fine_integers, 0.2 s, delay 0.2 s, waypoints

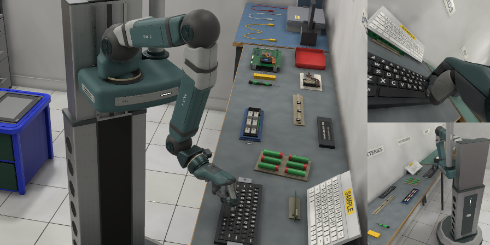R 499 143 37, 48 14 -87, 83 24 50, 0, tips 21 44 81, 17 49 125, 6 44 74. Base. Camera 1456 -560 922, -77 43 -47, 47 88 4
49898,14270,3660,16605,22128,5889,0,2122,4405,8063,1707,4858,12460,629,4353,7447,0,0,0

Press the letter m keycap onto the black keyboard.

49760,14278,2950,16725,22174,5909,0,2107,4380,8055,1694,4805,12435,572,4304,7407,29,0,0
